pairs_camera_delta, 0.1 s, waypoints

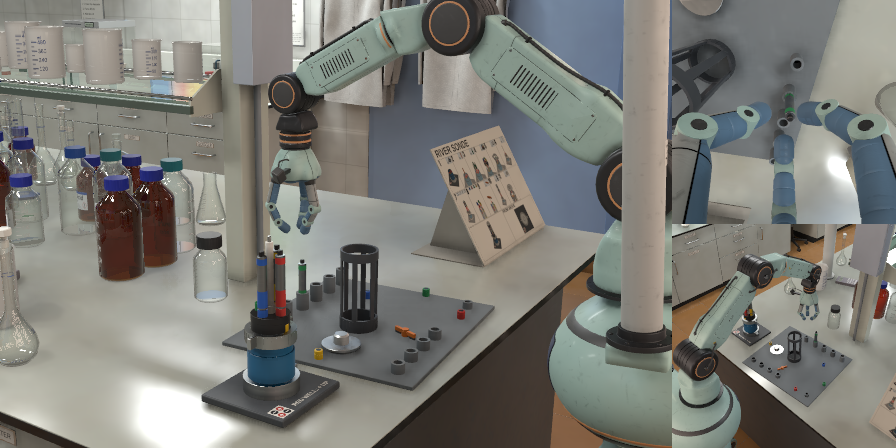R -74 1 1646, 1 96 27, -68 -19 71, 25, tips 0 -21 147, 18 11 147, -18 10 147. Base. Camera 1446, 1 -96 -27

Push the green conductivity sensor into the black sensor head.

position x=+6 y=+30 z=+54 rotation rx=+0.1 ry=+3.2 rz=+1.4 thumb thumb_x=+0 thumb_y=-1 thumb_z=+0 index index_x=+0 index_y=+0 index_z=+0 middle middle_x=+0 middle_y=+0 middle_z=+0 | base forward=+0 left=+0 turn_left=+0.0
